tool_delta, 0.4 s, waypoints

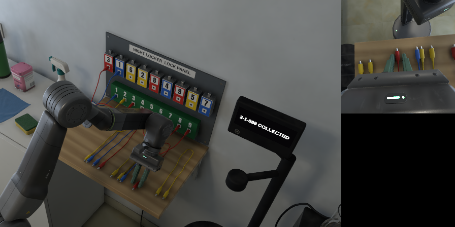R -1 983 757, -27 85 -46, -86 0 50, 21. Base. Camera 1858, 8 65 76, 99 -12 0

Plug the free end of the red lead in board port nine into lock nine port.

R500500501500500500479 B500500500
